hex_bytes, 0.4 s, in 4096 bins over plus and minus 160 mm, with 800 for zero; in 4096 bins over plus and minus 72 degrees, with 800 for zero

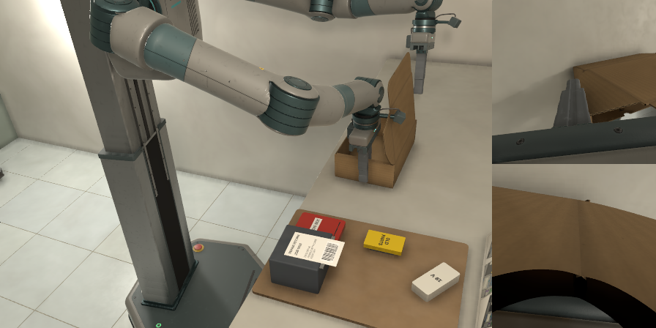R 250 821 1122, 2 100 1, -48 2 -88, 9. L 451 687 1350, -9 95 -31, -45 -32 -83, 0. Base. Camera 843, -6 55 83, 100 10 0

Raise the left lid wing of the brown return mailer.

7FF7FC800800800800F5E6A4A6589584990C835FFF800800800
